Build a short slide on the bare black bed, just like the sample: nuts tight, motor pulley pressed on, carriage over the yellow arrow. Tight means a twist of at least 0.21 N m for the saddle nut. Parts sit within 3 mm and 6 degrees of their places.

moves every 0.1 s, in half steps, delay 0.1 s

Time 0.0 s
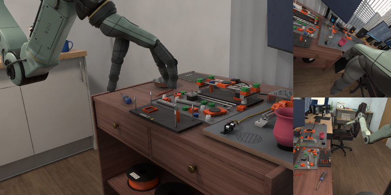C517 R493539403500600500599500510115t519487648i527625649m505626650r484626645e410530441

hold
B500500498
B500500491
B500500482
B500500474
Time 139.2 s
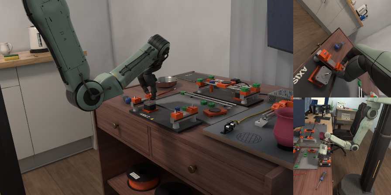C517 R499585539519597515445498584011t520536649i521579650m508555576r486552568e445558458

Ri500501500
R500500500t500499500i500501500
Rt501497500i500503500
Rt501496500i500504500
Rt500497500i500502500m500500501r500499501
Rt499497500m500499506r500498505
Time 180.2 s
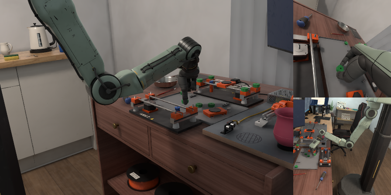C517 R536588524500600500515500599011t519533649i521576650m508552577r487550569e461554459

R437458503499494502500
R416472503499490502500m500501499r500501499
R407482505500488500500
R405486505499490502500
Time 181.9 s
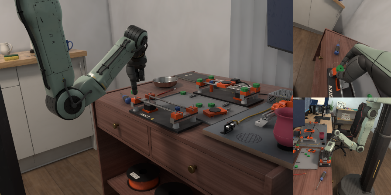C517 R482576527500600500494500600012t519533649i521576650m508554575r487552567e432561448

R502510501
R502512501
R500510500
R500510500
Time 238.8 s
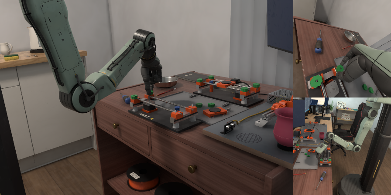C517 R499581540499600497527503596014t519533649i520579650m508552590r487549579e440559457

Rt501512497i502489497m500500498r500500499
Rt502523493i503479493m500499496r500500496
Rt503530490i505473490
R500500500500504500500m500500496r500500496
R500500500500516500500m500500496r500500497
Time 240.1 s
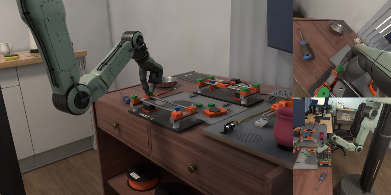C517 R499581540498600498565503576010t516535648i522576650m508552577r487550569e435560454

R500500500500536500500m500502499r499502499
R500500500500536500500
R500500500500534500500
R500500500498534499500
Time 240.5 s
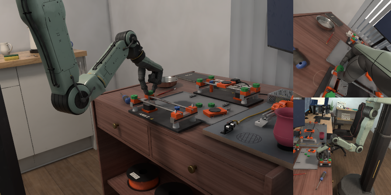C517 R499581540497600499583503556011t517535648i522576650m508554576r486552568e434560455

R500500500498536499500t511528491
R500500500500536500500
R500500500500532500500
R500500500500520500500
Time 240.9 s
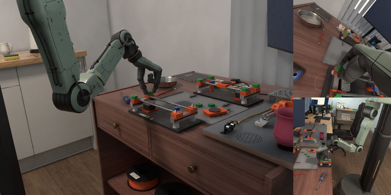C517 R499581540497600499595503532011t516535648i522576650m508554576r486552568e435560458

hold
hold
Rt509522494i502481494
Rt503507498i500493498
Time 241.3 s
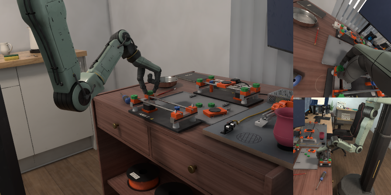C517 R499581540497600500597503524012t517534648i522577650m508554576r486552568e435560459

Rt500499500i500501500
hold
Ri500501500
Rt501500500
Rt501497500i500502500
Rt502494500i499505500m500499504r500498503
Rt503495500i498507500m500499507r501497507
Rt502498500i498504500m500500507r501497508
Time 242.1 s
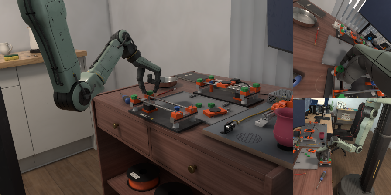C517 R499581540497600500597503524020t517529649i522582650m508553578r486551569e435560459

Ri498500500m500500507r501498508
Rm500500506
Rt501501500m500499505r500500503
Rm500500504r500500502
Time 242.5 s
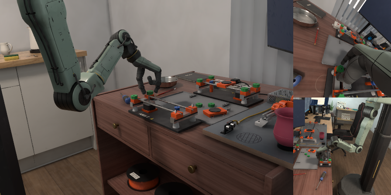C517 R499581540497600500597503524021t519528648i520584650m508553587r487548578e435560459

hold
R500496500
R500476500499498502500
R508460498500492500500t500499500i500501500
R538470494500476500500
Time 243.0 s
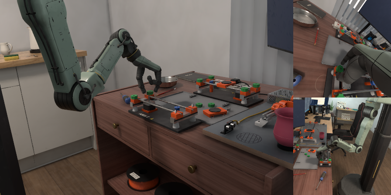C517 R499579540497600499597503525020t519529649i520584650m508553589r487548580e436559460

R567490490500460500500
R584510487501452498500t500499500
R589524486501446498500
R589530486503444499500
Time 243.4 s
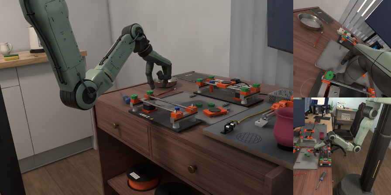C517 R511576538497600499587503549022t519528649i520585650m508553589r487548580e441559461

R591530487504444498500
R591530487502444497500
R589528486502446497500
R585528485504450498500
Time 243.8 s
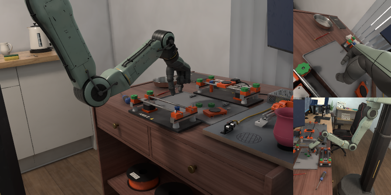C517 R531583535498600498558502581022t519527649i520585650m508553590r487548580e453556462

R578526488503454499500
R562518491503462499500
R541512494501474498500
R528510495501482498500
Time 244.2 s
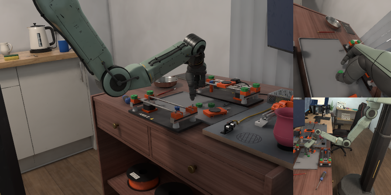C517 R547588533499600500527501596022t519527649i520585650m508553590r487548580e470549465

R522506496501486498500
R515504496501492498500
R506502499
hold
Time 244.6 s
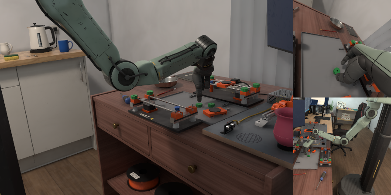C517 R553590532500600500516500599022t519527649i520585650m508553590r487548580e475546465

R499498502500500500500
R500500500
R500512500
R500530500t500501500i500498500
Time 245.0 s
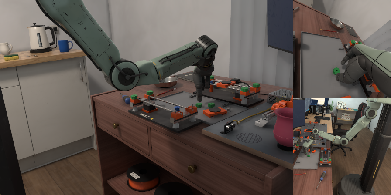C517 R553590532500600500516500599022t519527649i520585650m508553590r487548580e476546465

R499536502t500502500i500497500
R499530502t501506499i501493499m500500498r500500498
R500518500t500501500i500499500m500499500r499500500
R498508499i500501500
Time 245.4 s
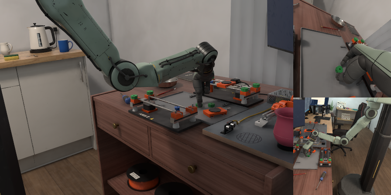C517 R553597532500600500516500599019t520529648i520582650m508553589r487548579e475546465

Rm500500501r500500501
Ri499500500
Rt500503500i500495500
Rt500505500
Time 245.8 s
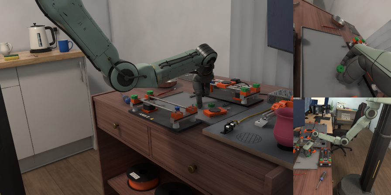C517 R552598532500600500516500599019t519529649i520582650m508552589r487548580e475546465

Ri501495500
Rt500501500
Rt500503499i501495499
Rt501508498i501491497m500500497r500500497
